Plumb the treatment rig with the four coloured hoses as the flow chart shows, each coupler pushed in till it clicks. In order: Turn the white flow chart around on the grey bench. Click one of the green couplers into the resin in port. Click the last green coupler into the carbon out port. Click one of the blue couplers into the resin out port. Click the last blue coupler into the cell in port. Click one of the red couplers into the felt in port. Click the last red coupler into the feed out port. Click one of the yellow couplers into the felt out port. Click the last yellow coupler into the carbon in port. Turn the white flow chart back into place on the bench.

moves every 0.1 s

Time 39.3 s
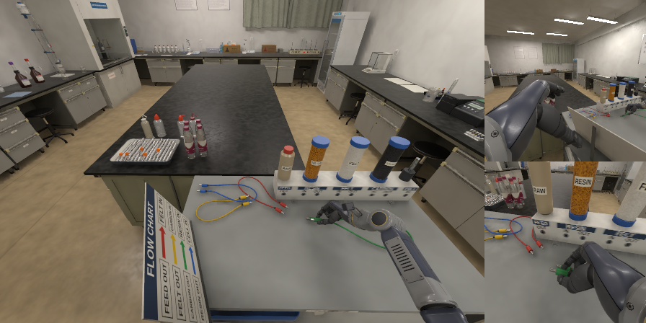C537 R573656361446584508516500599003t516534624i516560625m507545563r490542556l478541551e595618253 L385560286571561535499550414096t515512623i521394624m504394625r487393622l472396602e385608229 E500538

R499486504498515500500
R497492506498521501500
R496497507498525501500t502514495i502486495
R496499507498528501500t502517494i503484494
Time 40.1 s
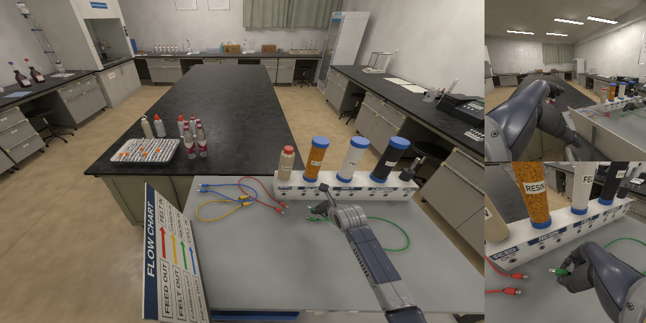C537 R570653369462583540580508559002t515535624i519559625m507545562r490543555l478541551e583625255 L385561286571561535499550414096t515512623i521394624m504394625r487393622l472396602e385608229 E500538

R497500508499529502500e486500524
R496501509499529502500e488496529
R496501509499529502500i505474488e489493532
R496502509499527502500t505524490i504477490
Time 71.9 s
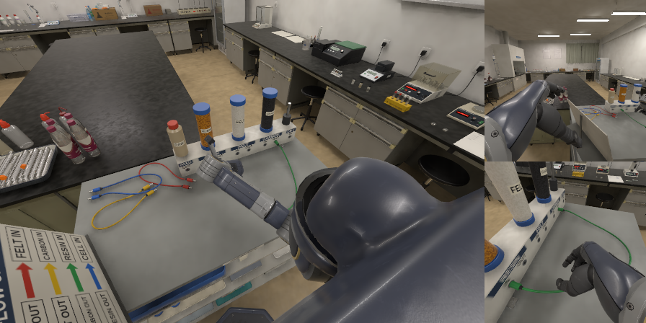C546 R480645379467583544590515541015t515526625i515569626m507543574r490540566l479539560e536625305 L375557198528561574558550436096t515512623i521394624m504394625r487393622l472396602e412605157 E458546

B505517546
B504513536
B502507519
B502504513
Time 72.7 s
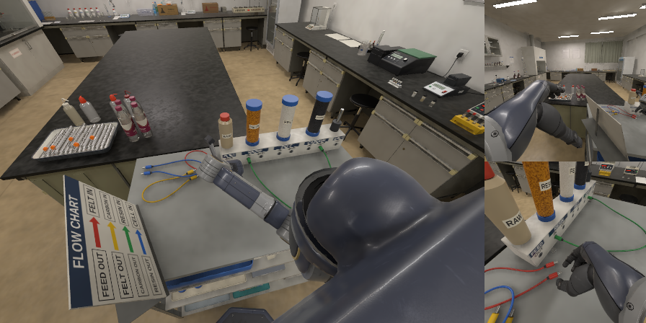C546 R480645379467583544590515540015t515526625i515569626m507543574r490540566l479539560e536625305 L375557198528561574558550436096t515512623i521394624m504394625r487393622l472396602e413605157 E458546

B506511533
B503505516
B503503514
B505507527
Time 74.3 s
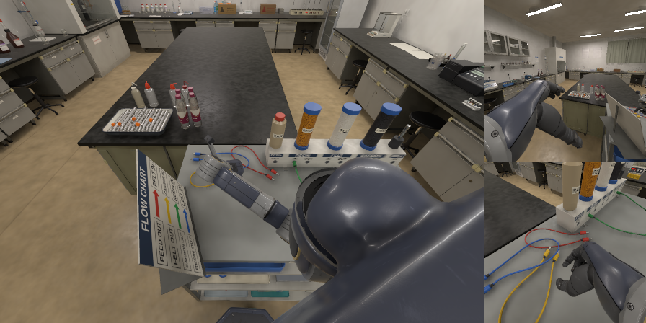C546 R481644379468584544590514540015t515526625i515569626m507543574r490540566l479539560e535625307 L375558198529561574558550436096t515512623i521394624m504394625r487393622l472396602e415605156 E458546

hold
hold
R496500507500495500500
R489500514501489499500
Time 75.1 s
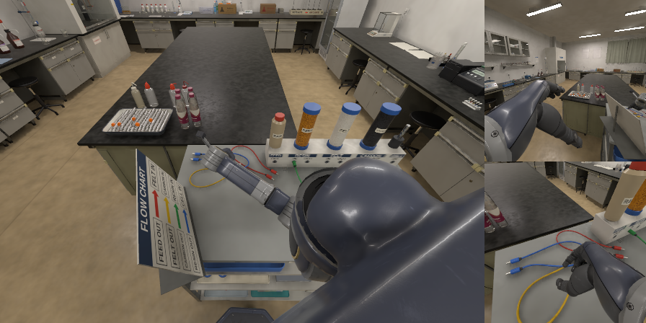C546 R467645395454584530565508576015t515526625i515569626m507543574r490540566l479539560e536620315 L375558198528561574558550436096t515512623i521394624m504394625r487393622l472396602e414605156 E458546

R470502541504467498500e503479528
R470502540504468499500e499476529
R472503537504471500500e495475528
R475505532504474500500e490475526
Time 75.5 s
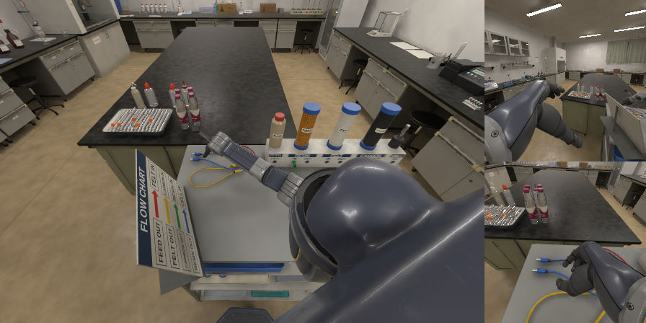C546 R453648411447584510524503597015t515526625i515569626m507543574r490540566l479539560e536610327 L375557198528561574558550436096t515512623i521394624m504394625r487393622l472396602e414605156 E458546

R481509523503481500500
R487512515502489501500
R491515507502495501500
R495515502501498500500
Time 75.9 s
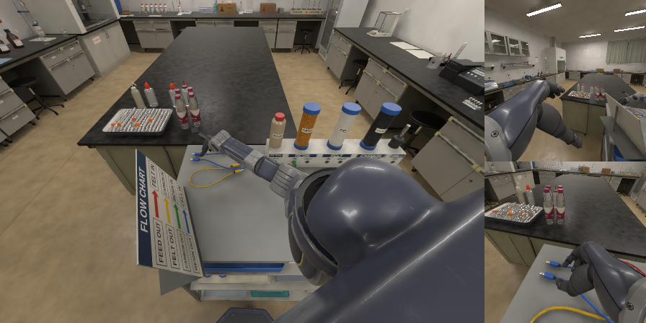C546 R448654417446584504508500600015t515526625i515569626m507543574r490540566l479539560e530604333 L375558198528561574558550436096t515512623i521394624m504394625r487393622l472396602e414605156 E458546

R497513500
R499508500
R500504499
hold
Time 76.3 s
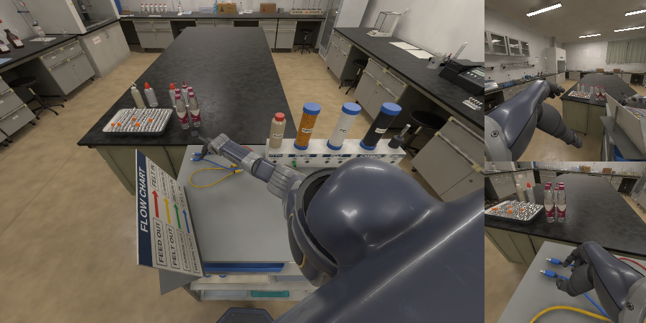C546 R447657417446584504508500600015t515526625i515569626m507543574r490540566l479539560e528605333 L375558198528561574558550436096t515512623i521394624m504394625r487393622l472396602e414605156 E458546

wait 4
R500499499
hold
hold
hold
R499501500
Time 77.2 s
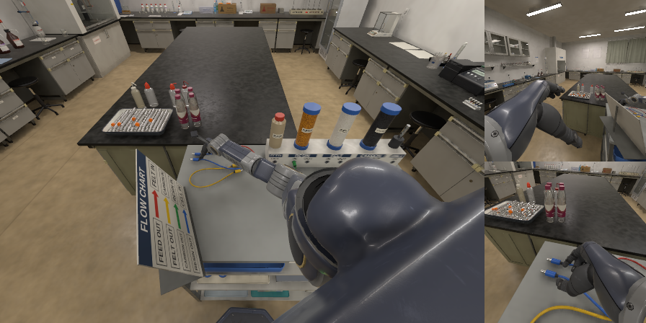C546 R446657417446584504508500600015t515526625i515569626m507543574r490540566l479539560e528605333 L375558198528561574558550436096t515512623i521394624m504394625r487393622l472396602e414605156 E458546

R497503501
R494506501500499500500
R492508501
R491509502
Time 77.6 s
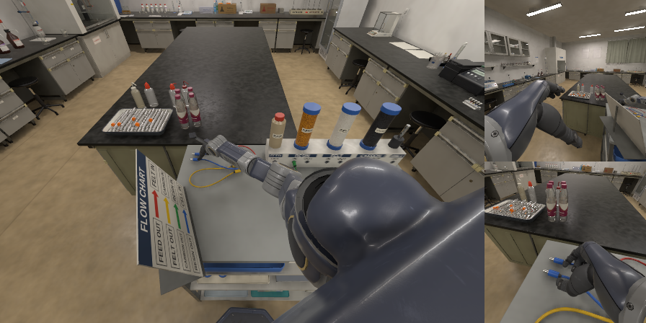C546 R443660417446584504507500600015t515526625i515569626m507543574r490540566l479539560e524604333 L375558198528561574558550436096t515512623i521394624m504394625r487393622l472396602e414605156 E458546

R491510502500499500500
R493510501
R495509500
R497508500
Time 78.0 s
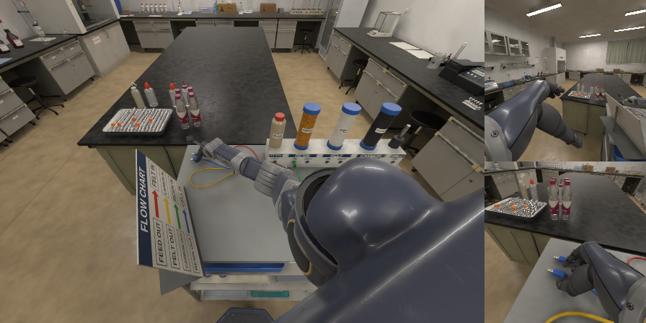C546 R440664418446584503506501600015t515526625i515569626m507543574r490540566l479539560e518603334 L375558198528561574558550436096t515512623i521394624m504394625r487393622l472396602e414605156 E458546

R498506500501500501500
R499505499
R500504499500500500500
Rt500499500
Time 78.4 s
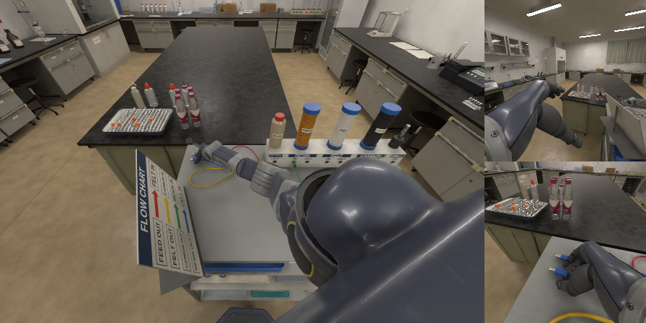C546 R439667418445584503506500600015t515526625i515569626m507543574r490540566l479539560e515602333 L375558198528561574558550436096t515512623i521394624m504394625r487393622l472396602e414605156 E458546

hold
hold
Rt500505500i500494500
hold
Ri500493500
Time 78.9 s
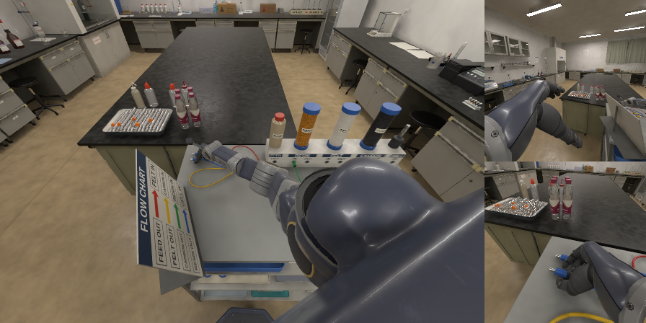C546 R438667419445584503506500600011t516529625i515565626m507543574r490540566l479539560e515602334 L375558198528561574558550436096t515512623i521394624m504394625r487393622l472396602e414605156 E458546

Rt499505500i500493500
Ri501493500
Rt500504500i501493500
Rt500505499i501493498
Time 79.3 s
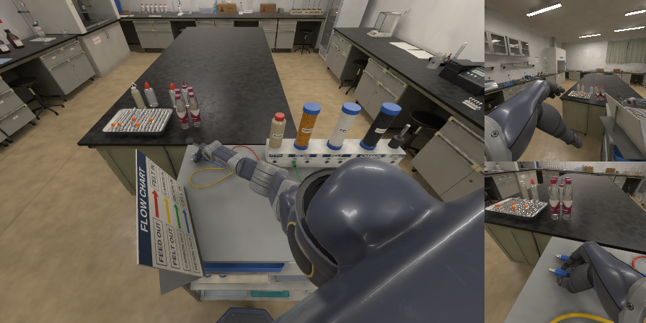C546 R438666419445584504506500600005t516532625i516560627m507543574r490540566l479539560e515602334 L375558198528561574558550436096t515512623i521394624m504394625r487393622l472396602e414605156 E458546

Rt501515495i503483494m500500498r500500498l500501498
Rt502525490i505474488m500500497r500500497l501500497
Rt502529487i505472486m500500497l501501497
Rt502529488i505471486m500500497r500500497l501501497
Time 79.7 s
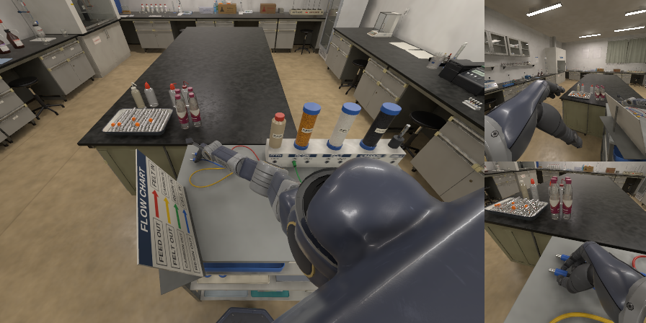C546 R438667418445584503506500600002t516533624i516558626m507544571r490540563l479539557e515602334 L375558198528561574558550436096t515512623i521394624m504394625r487393622l472396602e414605156 E458546

Rm500500497r500500497
Rm500500497l500500498
Rm500500497r500500497l500500498
hold
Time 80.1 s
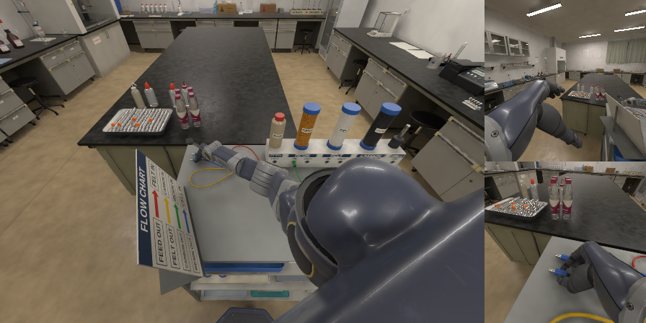C546 R438667419445584503506500600002t516533624i517557626m507544567r490540560l479540554e515602334 L375558198528561574558550436096t515512623i521394624m504394625r487393622l472396602e414605156 E458546

R501498499t503529488m500500497r500501497l500501498
R501493499
R501485500t503526489i504475488m500500497r500501498l500501498
R502477500t502518494i502482493e512496505
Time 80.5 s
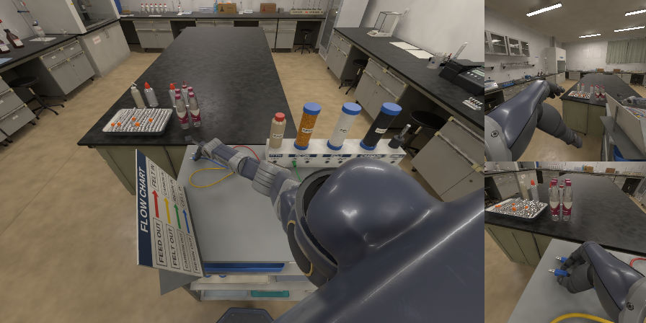C546 R439662418446584503506500600002t515533624i516558626m507544564r491541557l478541552e517602334 L375558198528561574558550436096t515512623i521394624m504394625r487393622l472396602e414605155 E458546

R504473499t502514496i502486495m500501498r499501499e514495505
R507472497500501500500r499501499l500501499e515498503
R514476495499505500500e519503499
R526483492499508500500t502516495i502484494r500502499e525509494
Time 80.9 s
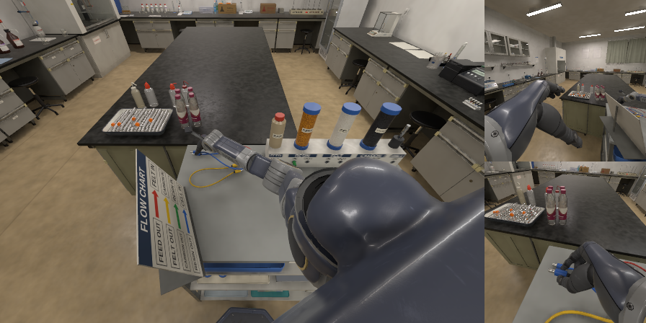C546 R443651417446584506511500599004t516533625i517558626m507545563r490542556l478542551e525602335 L375557198528561574558550436096t515512623i521394624m504394625r487393622l472396602e414605156 E458546

R539490490499512500500t502519493i502481492e531515487
R549495487498515501500t502522492i503479491e532520480
R554498485498517501500t503525491i505476490e530523474
R556499485498518501500t503527489i505474488e526522472
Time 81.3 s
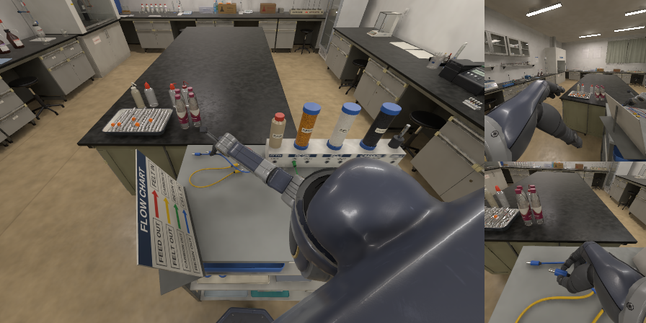C546 R465649412448584517535503594003t516533624i516558626m507545563r490543556l478542551e539611326 L375557198528561574558550436096t515512623i521394624m504394625r487393622l472396602e414605156 E458546

R556501485498518501500t504529487i506472486e522520470
R557502485498519500500i506471486e518519468
R557501485498519500500e515517468
R556501484498518501500t503528488e511516468
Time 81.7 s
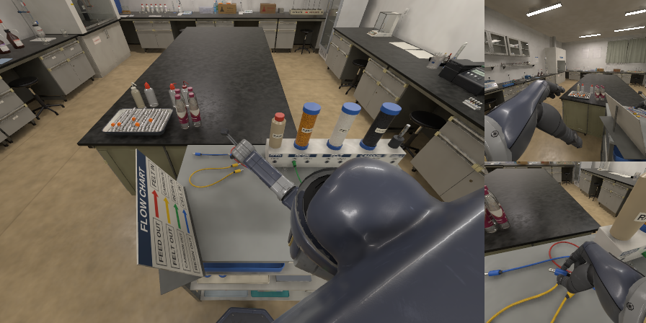C546 R487649406453584528557505582002t516534624i516558626m507545563r490543556l478542551e547619312 L375557198528561574558550436096t515512623i521394624m504394625r487393622l472396602e414605156 E458546

R556501484498518501500e508515467
R557502485499518501500e504513469
R557502485499519501500e501511470
R557502485498519501500e498510473
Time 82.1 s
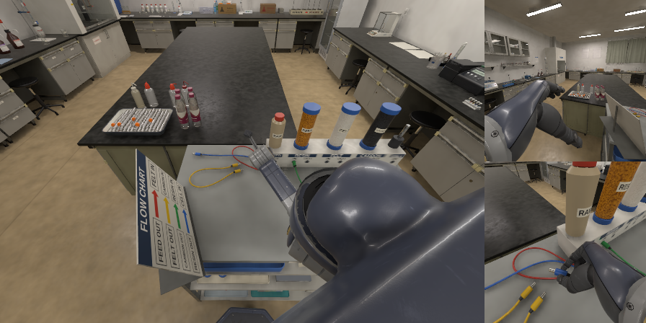C546 R515650399462583540580508560002t516534624i516558626m507545563r490543556l478542551e550626297 L375557198528561574558550436096t515512623i521394624m504394625r487393622l472396602e414605156 E458546

R557501485498518501500e497508476
R557501485499518501500e496507478
R556501485499519501500e492506481
R555501486499519501500e483507484
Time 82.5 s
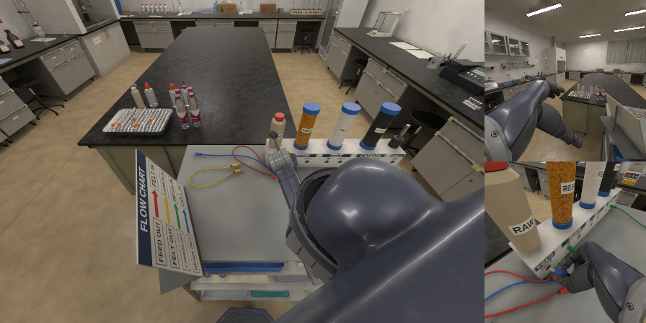C546 R540650393473583548593511534002t516534624i516558626m507545563r490543556l478542551e547629287 L375557198528561574558550436096t515512623i521394624m504394625r487393622l472396602e414605156 E458546

R555501486499518501500e482506488
R555501485499518501500e486505493
R554501486499518501500t502525490i505474488
R549503489499516502500t502522492i505476490
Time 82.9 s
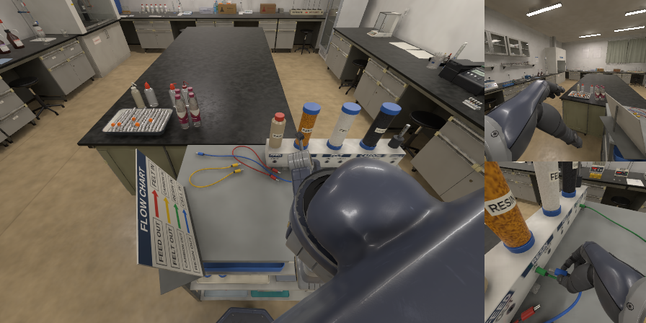C546 R564650387485583553599513508002t516534624i516558626m507545563r490543556l478542551e541631283 L375557198528561574558550436096t515512623i521394624m504394625r487393622l472396602e414605156 E458546

R540506495500513501500t501520493i504479491e500499504
R527510502500509500500t501513496i503485495e499499506
R515513507500505500500t501515495i503484494
R507514510500503500500t501514496i502485495
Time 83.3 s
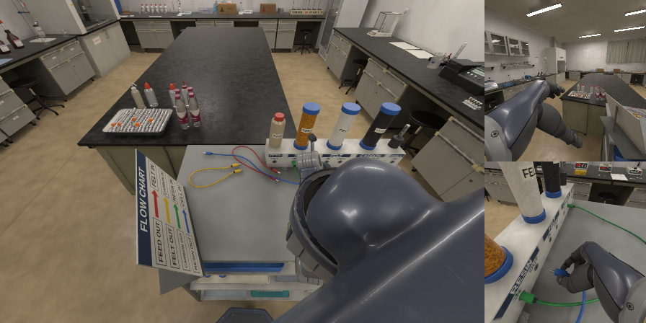C546 R575655389490583555599514496003t516533624i516558626m507545563r490543556l478542551e542630286 L375557198528561574558550436096t515512623i521394624m504394625r487393622l472396602e414605156 E458546

R502513510
R501509508
R501505505
hold
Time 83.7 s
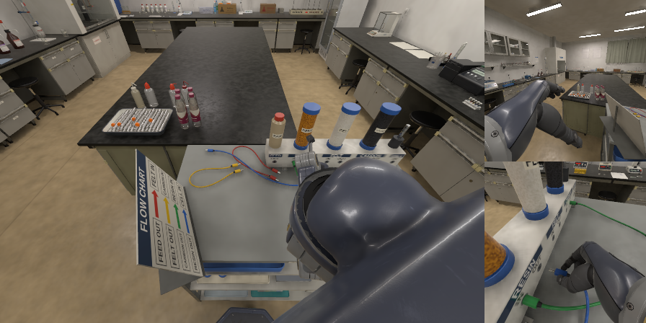C546 R575659392491583555599514496003t516533625i516558626m507545563r490543556l478542551e543630288 L375557198528561574558550436096t515512623i521394624m504394625r487393622l472396602e414605156 E458546

hold
hold
R500500501
R500500504
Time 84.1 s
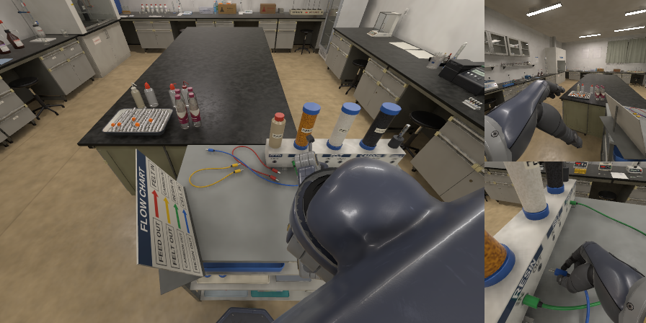C546 R575659392491583555599514495003t516533625i516558626m507545563r490543556l478542551e544630289 L375558198528561574558550436096t515512623i521394624m504394625r487393622l472396602e414605156 E458546

R500500507
R500499509
R500500508
R501499507
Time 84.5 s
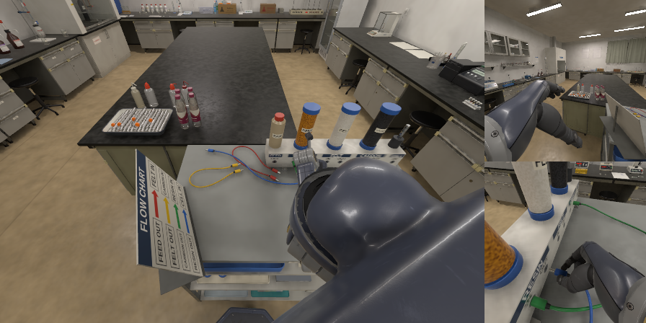C546 R575659396491583555599514496003t516533625i516558626m507545563r490543556l478542551e545628292 L375557198528561574558550436096t515512623i521394624m504394625r487393622l472396602e414605156 E458546

R501500506
R501499505
R501499504
R501500502
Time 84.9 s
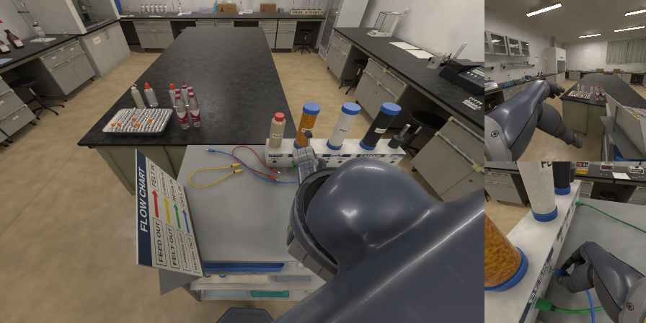C546 R575659398491583555599514496003t516533625i516558626m507545563r490543556l478542551e546627294 L375558198528561574558550436096t515512623i521394624m504394625r487393622l472396602e414605156 E458546

R500500501
R500500501
R501500501
hold
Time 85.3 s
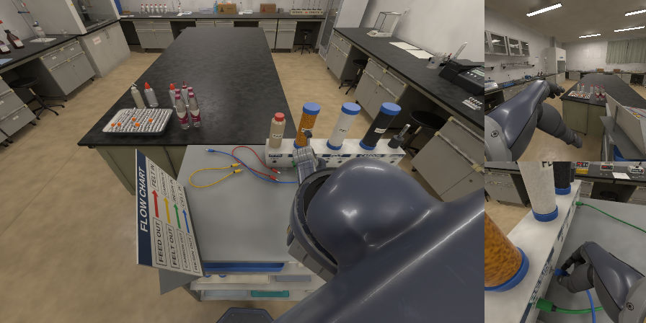C546 R575659399491583555599514496003t516533625i516558626m507545563r490543556l478542551e546627295 L375558198528561574558550436096t515512623i521394624m504394625r487393622l472396602e414605156 E458546

hold
R501500503t502519493i504480492
R501499505t503525490i505474488
R500499506t503528488i505471485
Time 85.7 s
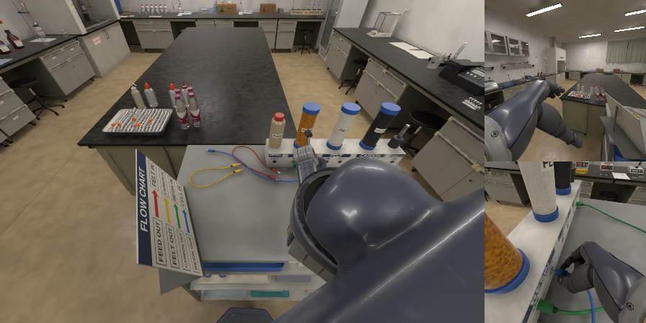C545 R575659400491583554599514495002t514534624i517558626m507545563r490543556l478542551e547627296 L375558198528561574558550436096t515512623i521394624m504394625r487393622l472396602e414605156 E458546

R499499507t505530487i505468483
R498500506t506533484i506465481
R498500504i507466481
R498500504
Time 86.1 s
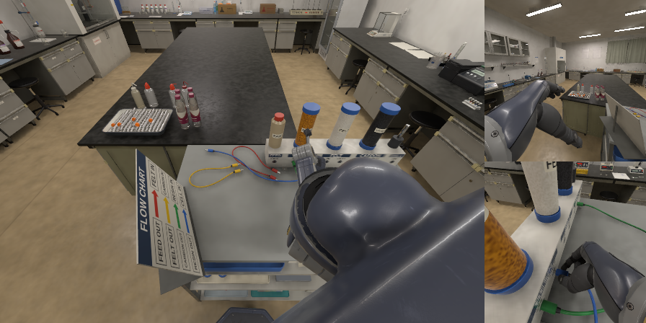C545 R575658401491583554599514495001t514535624i516558626m507545563r490543556l478542551e547626297 L375558198528561574558550436096t515512623i521394624m504394625r487393622l472396602e414605156 E458546

Rt507532484
hold
hold
R498500505
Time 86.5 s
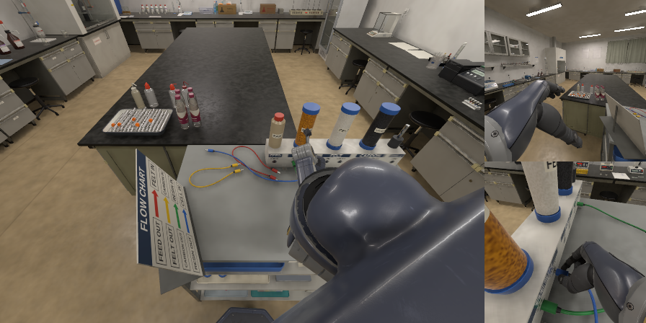C545 R574658401491583554599514495001t514535624i516558626m507545563r490543556l478542551e547626298 L375558198528561574558550436096t515512623i521394624m504394625r487393622l472396602e414605156 E458546

R497500507
R496499508
R495499509
R495500510
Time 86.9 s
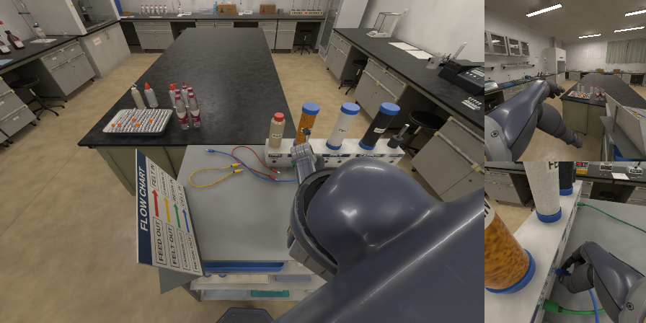C545 R574658403491584554599514494001t514536623i516559626m507545563r490543556l478542551e547626299 L375558198528561574558550436096t515512623i521394624m504394625r487393622l472396602e413605157 E458546

R494500511
R493500512t508530486
R493500512
Rt505530486
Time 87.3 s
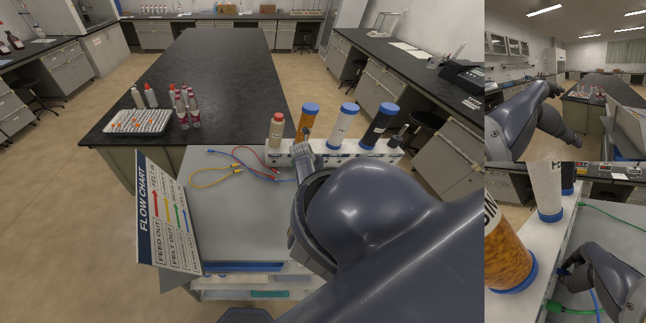C545 R573658404492584554599514494000t514537623i515560626m507545563r490543556l478542551e547625301 L375558198528561574558551436096t515512623i521394624m504394625r487393622l472396602e413605157 E458546

R493499510
hold
hold
R495500508t505522491i506470487
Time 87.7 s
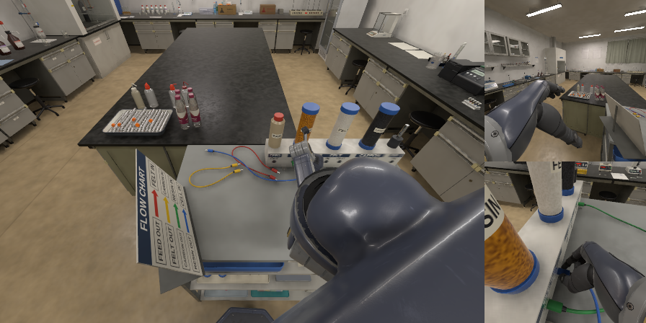C545 R573658404492584554599514494000t512538623i515561627m507545563r490543556l478542551e547625301 L375557198528561574558550436096t515512623i521394624m504394625r487393622l472396602e413605157 E458546

R496500505t502508498i502489497
R498500503t501499500i500501500
R499500500t501498500i500502500
R501500498t501496500i500502500
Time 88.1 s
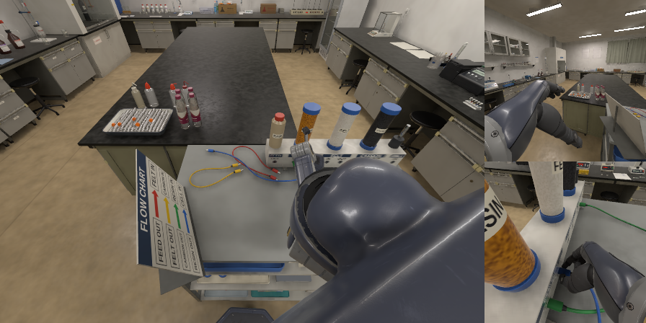C546 R574658403491583555599514495003t513537623i515565627m507545563r490543556l478542551e547626299 L375557198528561574558550436096t515512623i521394624m504394625r487393622l472396602e414605156 E458546

R502497496t500495500i500502499e503501496
R501490495t501491501i500506498m500499505r500498504l500498503e504500497
R500484495t502492501m500499504r500499503l500499503
R499479495t502493501i500502499m500499508r500498507l500499504
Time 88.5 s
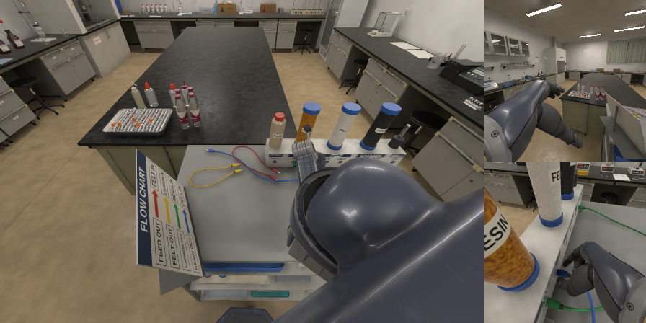C546 R573653401491583555599514496014t514528624i515570625m507544567r490542559l478541553e548626298 L375557198528561574558550436096t515512623i521394624m504394625r487393622l472396602e414605156 E458546

R499476495m499500506r500499504l500499502
R499480496m499500506l501497504
R499486497i500499500m500500502r500500502l501498503
R500493498m500500502r500500502l501499503
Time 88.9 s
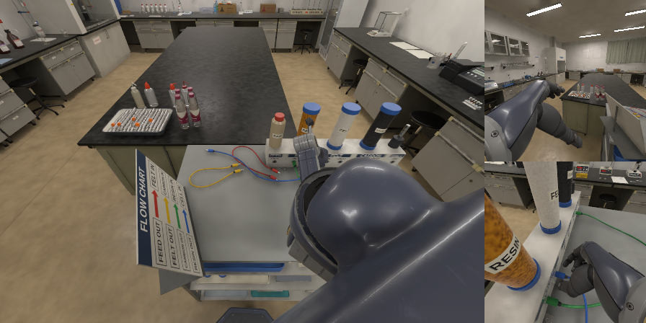C546 R573645400491583555599514496016t515526624i515569625m506543573r490541563l479538557e549625299 L375557198528561574558550436096t515512623i521394624m504394625r487393622l472396602e414605156 E458546

Rr500500502
Ri500499500r500500502l500500502
hold
Rr500499501 B501501500
B506507500
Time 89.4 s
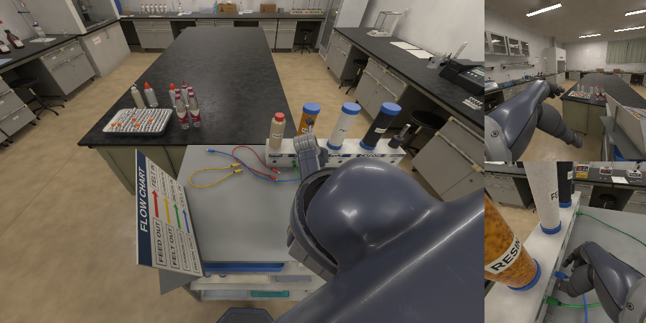C546 R572645400490583555599514496016t515526624i515569625m506543574r490540566l478538559e548625299 L375557198528561574558550436096t515512623i521394624m504394625r487393622l472396602e413605156 E458546

L500500499 B515517499
B525527498
B532535498
B535540498
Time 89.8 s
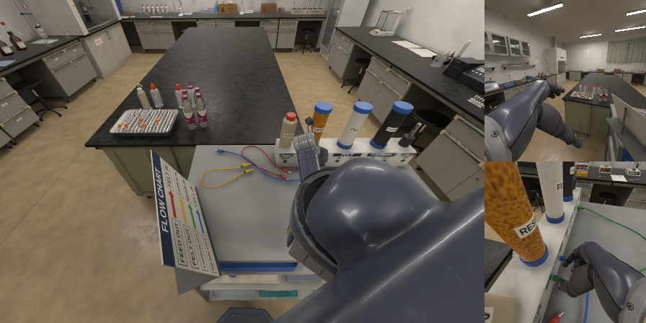C546 R572645400490583555599514496016t515526624i515569625m506543574r490540566l478538559e550625299 L374557198528561574558550436096t515512623i521394624m504394625r487393622l472396602e416605156 E458546

B535540497
B531534497
B524526498
B514515499
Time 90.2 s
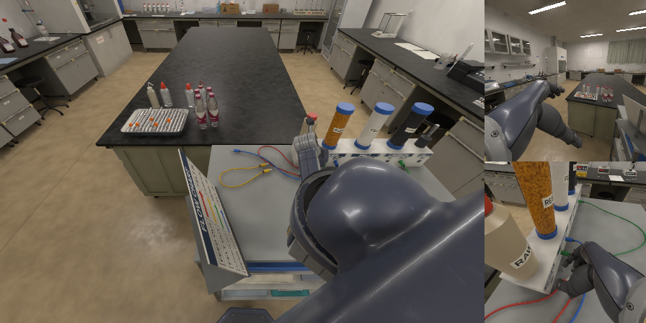C546 R574644400491583555599514496015t515526624i515569625m506543574r490540566l478538559e553625299 L376558198529561574559550436096t515512623i521394624m504394625r487393622l472396602e418605156 E458546

hold
hold
hold
hold
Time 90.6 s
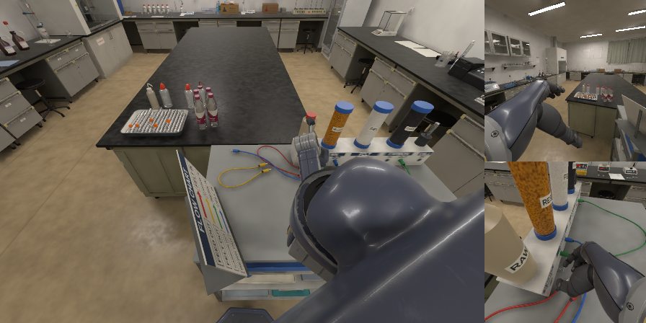C546 R572645400490583555599515495015t515526624i515569625m506543574r490540566l478538559e547625299 L375557198528561574558551436096t515512623i521394624m504394625r487393622l472396602e412605156 E458546

hold
hold
hold
hold
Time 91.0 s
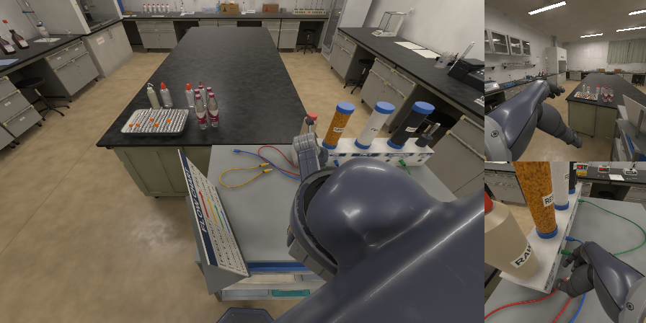C546 R573645400491583555599514496015t515526624i515569625m506543574r490540566l478538559e549625299 L375558198529561574558550436096t515512623i521394624m504394625r487393622l472396602e414605156 E458546

hold
hold
E496500
E484500
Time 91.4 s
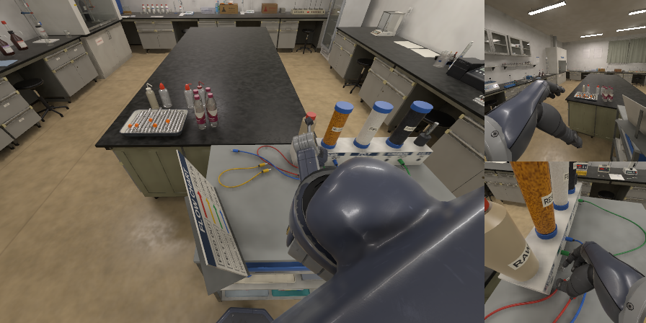C546 R572645400490583555599514496015t515526624i515569625m506543574r490540566l478538559e548625299 L375557198528561574559550436096t515512623i521394624m504394625r487393622l472396602e414605156 E457546

E470500
E468500
hold
hold
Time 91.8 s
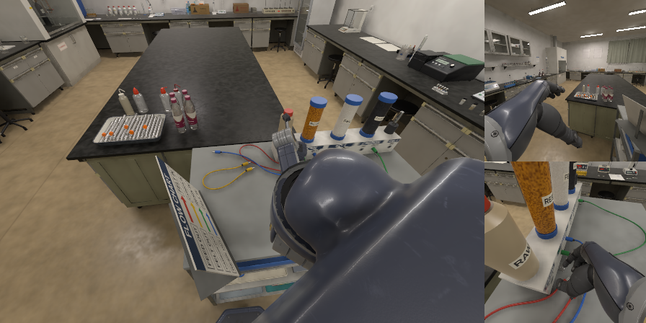C546 R551645408484583553599514508015t515526624i515569625m506543574r490540566l478538559e540625305 L380557183519561577566550444096t515512623i521394624m504394625r487393622l472396602e424605146 E450546

hold
hold
hold
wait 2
R493495499500496500500
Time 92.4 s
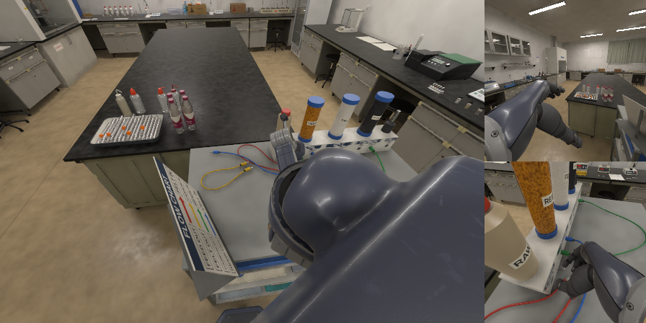C546 R549645409483583553599514509015t515526624i515569625m506543574r490540566l478538559e539625305 L380557183518561577566550444096t515512623i521394624m504394625r487393622l472396602e424605146 E450546

R483489498500491499500
R473482497501486498500
R464477496501481498500
R457474496501477499500
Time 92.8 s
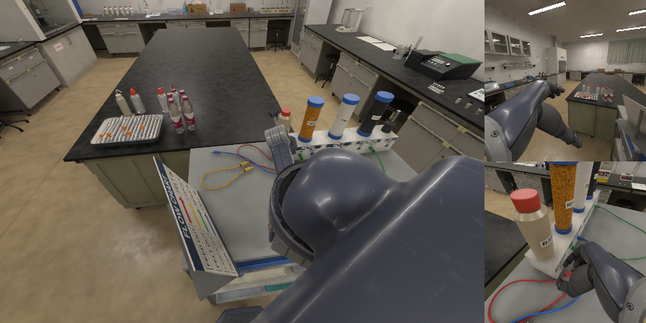C546 R537638407475583549595511529015t515526624i515569625m506543574r490540566l478538559e538626304 L380557183518561577566550444096t515512623i521394624m504394625r487393622l472396602e424605146 E450546

R454473497501475499500
R455475500501475498500e505495509
R455482503501475498500e506493512
R456494511502475498500e503493513
